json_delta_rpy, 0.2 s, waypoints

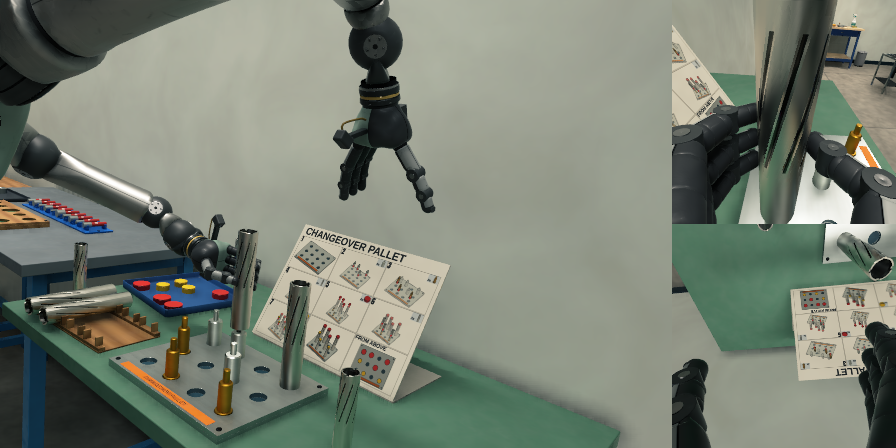R 563 -426 425, 35 0 -94, 1 100 0, 126, tips 0 -75 145, 23 74 147, 0 74 147, -23 74 147. L 575 -83 188, 1 -99 -16, -100 0 -1, 34, tips 0 26 144, 23 -26 146, 0 -26 146, -23 -26 146. Base. Camera -161 -928 524, 76 63 -18, 65 -75 12

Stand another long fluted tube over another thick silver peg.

{"right": {"position": {"x": 0.2, "y": 0.5, "z": 0.3}, "index": {"index_x": 0.0, "index_y": -0.1, "index_z": 0.0}, "middle": {"middle_x": 0.0, "middle_y": -0.1, "middle_z": 0.0}}, "left": {"position": {"x": 0.0, "y": 0.0, "z": -40.0}, "rotation": {"roll": -2.1, "pitch": 0.8, "yaw": 0.0}, "grip": 0.16, "thumb": {"thumb_x": 0.0, "thumb_y": -27.8, "thumb_z": -11.9}, "index": {"index_x": 0.0, "index_y": 16.2, "index_z": -4.7}, "middle": {"middle_x": 0.0, "middle_y": 16.5, "middle_z": -4.8}, "ring": {"ring_x": 0.0, "ring_y": 17.4, "ring_z": -5.0}}, "base": {"forward": 0.6, "left": -0.1, "turn_left": 0.0}}
